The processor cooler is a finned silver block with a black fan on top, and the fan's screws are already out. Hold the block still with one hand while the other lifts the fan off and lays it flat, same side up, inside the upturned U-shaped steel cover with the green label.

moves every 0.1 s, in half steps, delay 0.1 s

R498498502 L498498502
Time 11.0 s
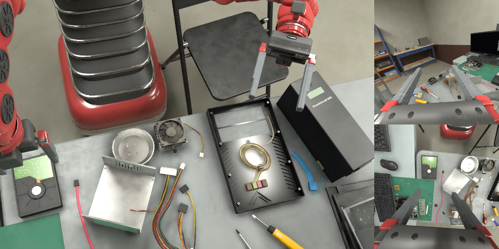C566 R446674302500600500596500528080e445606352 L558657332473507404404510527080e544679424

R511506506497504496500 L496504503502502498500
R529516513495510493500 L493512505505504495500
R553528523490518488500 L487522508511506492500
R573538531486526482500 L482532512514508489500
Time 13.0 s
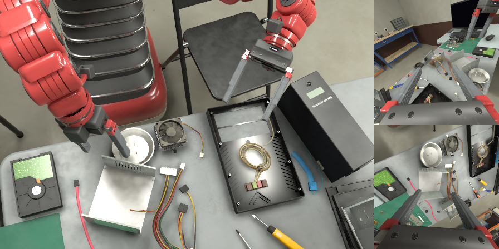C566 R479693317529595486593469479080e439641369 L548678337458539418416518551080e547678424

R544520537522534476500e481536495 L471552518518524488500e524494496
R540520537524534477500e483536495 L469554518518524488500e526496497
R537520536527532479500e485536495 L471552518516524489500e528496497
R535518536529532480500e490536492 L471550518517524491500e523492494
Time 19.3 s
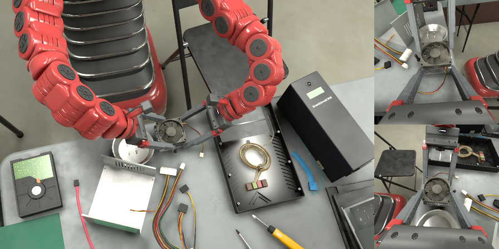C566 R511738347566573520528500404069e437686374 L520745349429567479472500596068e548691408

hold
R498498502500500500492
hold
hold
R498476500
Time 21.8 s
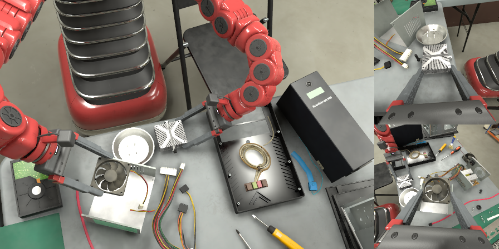C566 R477699304567573489482501402069e422658359 L520745349429567479472500596068e547691408

R493562495498504500500
R498536502
hold
R501502504
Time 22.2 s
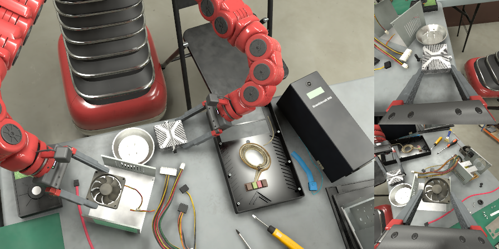C566 R475711301567573486479500402069e422665360 L520745349429567479472500596068e547691408

hold
hold
hold
hold
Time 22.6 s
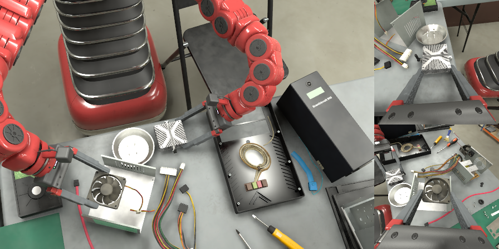C566 R475711301567573486479500402069e422665360 L520745349429567479472500596068e548691408

hold
hold
hold
hold
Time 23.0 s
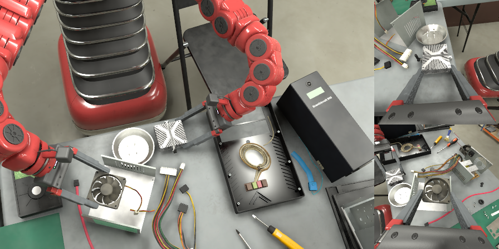C566 R475711301567573486479500402069e422665360 L520745349429567479472500596068e548691408

hold
hold
R499518504
R500540508500498500500
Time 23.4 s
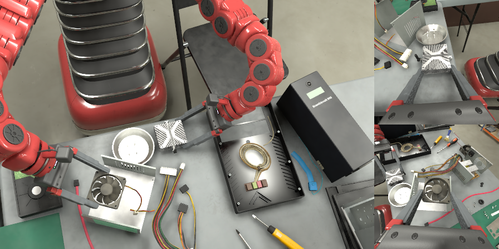C566 R475711301567573486479500402069e422666360 L520745349429567479472500596068e548691408

R500568512
R502580512
R500588512
R500590512498500500500
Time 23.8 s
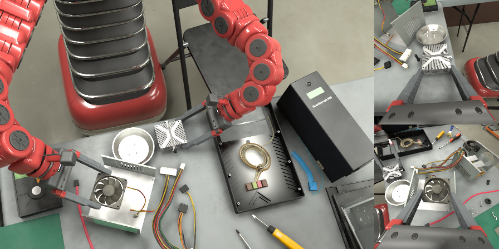C566 R475721302567573487480501402069e422671361 L520745349429567479472500596068e548691408

R501586514
R500578512
R502562510500500500500
R499546506
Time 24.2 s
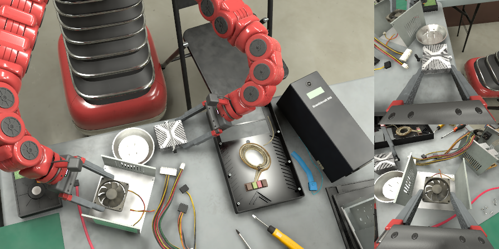C566 R476737304567573487480500402069e423679362 L520745349429567479472500596068e548691408

R498530502
R498524502
hold
hold
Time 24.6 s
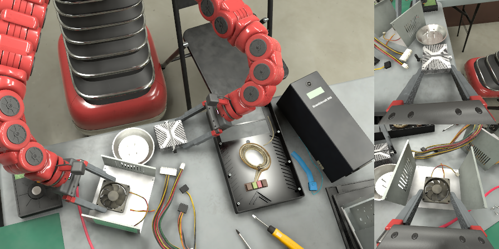C566 R476744305567573487480500402069e424682362 L520745349429567479472500596068e547691408

hold
R500498502
hold
hold
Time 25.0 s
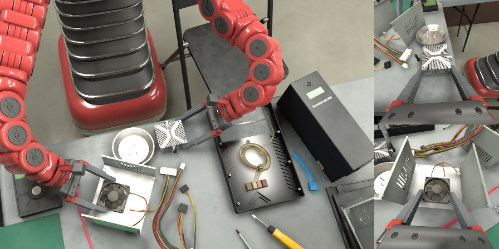C566 R476745305567573487480500402069e424682362 L520745349429567479472500596068e548691408

hold
hold
hold
hold
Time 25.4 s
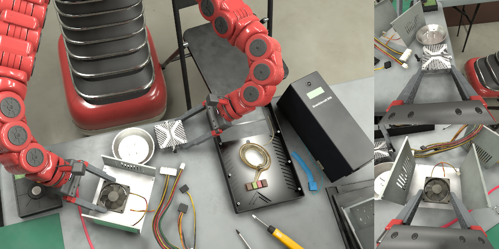C566 R476745305567573487480500402069e424682362 L520745349429567479472500596068e548691408

hold
R498498502500500500511 L498498502500500500512
hold
hold
